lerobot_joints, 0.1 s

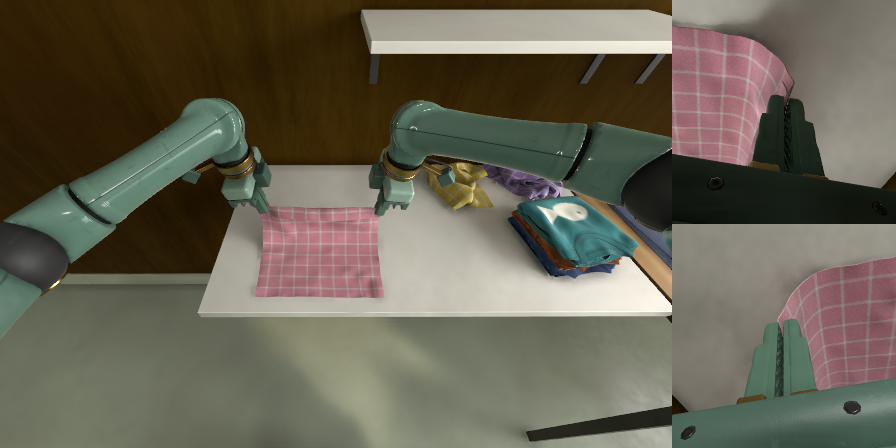R joints 99 25 -95 82 109 -85 -8, 601 -96 869, 16 14 -98, -99 0 -16, 2. L joints 78 30 -61 85 102 -112 -8, 605 161 870, 15 -13 -98, 99 -1 16, 3. Torso joints 246. Base. Head 0 48. Camera 185 0 1278, 67 0 -74, 0 -100 0
{"right_j1.pos": 99.1, "right_j2.pos": 25.3, "right_j3.pos": -95.2, "right_j4.pos": 82.3, "right_j5.pos": 109.4, "right_j6.pos": -85.2, "right_j7.pos": -7.6, "right_grip.pos": 2, "left_j1.pos": 77.5, "left_j2.pos": 29.8, "left_j3.pos": -61.0, "left_j4.pos": 84.5, "left_j5.pos": 101.9, "left_j6.pos": -111.9, "left_j7.pos": -8.1, "left_grip.pos": 2, "t1.pos": 246.2, "forward.pos": 0.0, "left.pos": 0.0, "turn_left.pos": 0.0, "pan.pos": 0.1, "tilt.pos": 47.9}

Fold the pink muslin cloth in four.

{"right_j1.pos": 99.5, "right_j2.pos": 25.3, "right_j3.pos": -96.2, "right_j4.pos": 84.3, "right_j5.pos": 111.6, "right_j6.pos": -87.2, "right_j7.pos": -4.6, "right_grip.pos": 0, "left_j1.pos": 77.8, "left_j2.pos": 30.7, "left_j3.pos": -62.8, "left_j4.pos": 86.4, "left_j5.pos": 105.4, "left_j6.pos": -114.3, "left_j7.pos": -4.4, "left_grip.pos": 0, "t1.pos": 246.2, "forward.pos": 0.0, "left.pos": 0.0, "turn_left.pos": 0.0, "pan.pos": 0.1, "tilt.pos": 47.9}
